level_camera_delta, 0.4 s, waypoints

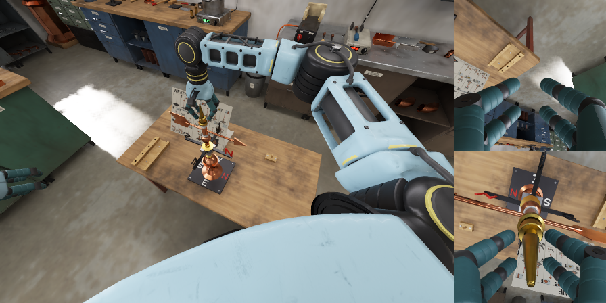R -86 398 423, 0 100 0, -99 0 17, 31, tips 18 -24 131, 19 24 131, -19 23 131, -19 -24 131. L -524 385 146, -17 87 47, -94 0 -34, 21, tips 19 19 131, 19 -19 131, -19 -19 131, -19 19 131. Base. Camera 854, 0 84 54, 100 0 0

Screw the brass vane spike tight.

R479500495500384501499t500499500i500500500m500500500r500501500 L500500500500500500499i500500500m500499500r500500500 B500500500
